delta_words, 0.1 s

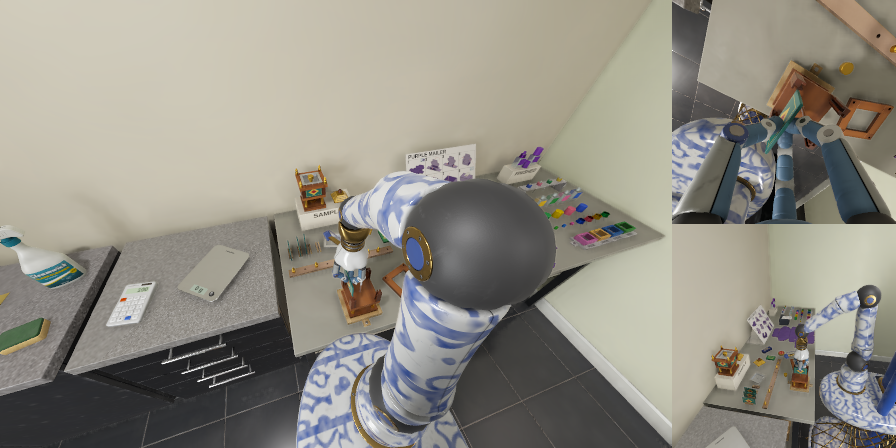R 40 577 360, -1 100 -2, 96 1 28, 1, tips 0 -10 146, 6 5 145, -5 5 146. Base. Camera 759, 0 70 71, 100 0 0

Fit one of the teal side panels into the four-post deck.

R left 1 down 5 away 1 tipnear 1 open 5t500517490i484489488m517487487
